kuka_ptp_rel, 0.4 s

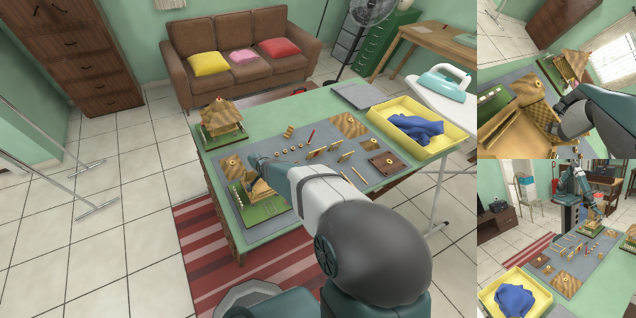R joints -80 38 102 -3 -21, 171 614 140, 23 8 -97, -10 99 6, 10, tips 15 33 124, 22 58 125, 4 58 125. Torso joints 655. Base. Head 72 54. Camera -37 242 803, 18 55 -81, 95 -32 0

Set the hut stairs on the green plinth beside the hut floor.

PTP_REL {A1 -0.01, A2 -0.39, A3 0.00, A4 0.38, A5 0.00}
GRIP(21.3)
SET_thumb({thumb_x 0.0, thumb_y -0.5, thumb_z 0.0})
SET_index({index_x -0.1, index_y 2.6, index_z -0.1})
SET_middle({middle_x 0.0, middle_y 2.4, middle_z 0.0})
